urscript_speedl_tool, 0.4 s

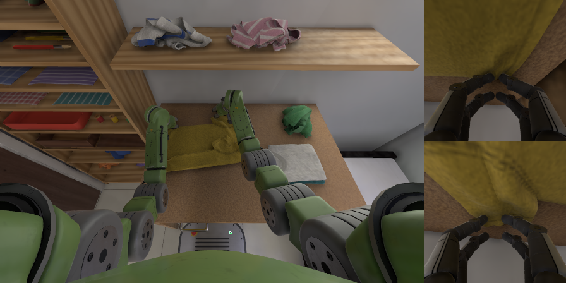R 49 678 637, -18 85 49, -94 0 -34, 23, tips 18 -20 147, 18 18 146, -18 20 147, -18 -20 147. L -236 679 546, -6 85 52, -99 0 -12, 7, tips 18 13 145, 18 -9 144, -18 -9 144, -18 9 144. Base. Head 0 57. Camera 1502, 0 84 54, 100 0 0

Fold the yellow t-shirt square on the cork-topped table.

speedl(in_tool([0.000, 0.000, 0.000, 0.00, 0.00, 0.00]), a=5) # right
rq_move(255) # right
set_thumb([0.000, 0.060, -0.025]) # right
set_index([0.000, -0.083, -0.041]) # right
set_middle([0.000, -0.079, -0.040]) # right
set_ring([0.000, 0.079, -0.040]) # right
speedl(in_tool([0.000, -0.009, 0.001, 0.00, 0.00, 0.00]), a=5) # left
rq_move(255) # left
set_thumb([0.000, -0.027, -0.014]) # left
set_index([0.000, 0.038, -0.020]) # left
set_middle([0.000, 0.037, -0.021]) # left
set_ring([0.000, -0.037, -0.021]) # left
set_base([0.000, 0.000, 0.000])
set_head([0.00, 0.00])
